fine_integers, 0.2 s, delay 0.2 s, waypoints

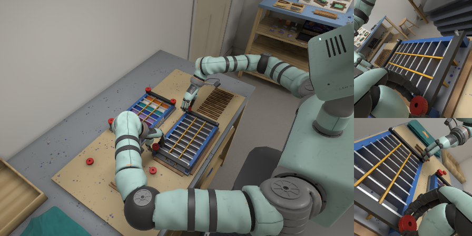R 508 -126 74, 0 -1 -100, 20 98 -1, 19, tips 9 24 104, 21 54 105, 6 57 105. L 508 132 73, 0 0 -100, 36 93 0, 32, tips 13 -17 105, 21 -62 105, 5 -62 105. Base. Camera 196 530 784, 34 -59 -73, -84 -54 5
50840,-12568,7384,-3161,-31239,172,1908,894,2383,10383,2057,5416,10488,592,5687,10520,50791,13209,7339,-5774,-30861,-32,3195,1303,-1720,10458,2054,-6157,10549,504,-6194,10514,0,0,0

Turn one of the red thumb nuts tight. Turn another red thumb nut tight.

50951,-12648,7346,-5788,-30883,45,500,2084,4992,9381,1799,4330,10125,460,4200,9927,50755,13242,7334,-5658,-30913,-117,3193,1329,-1729,10474,2053,-6178,10552,500,-6202,10511,-8,-10,-1
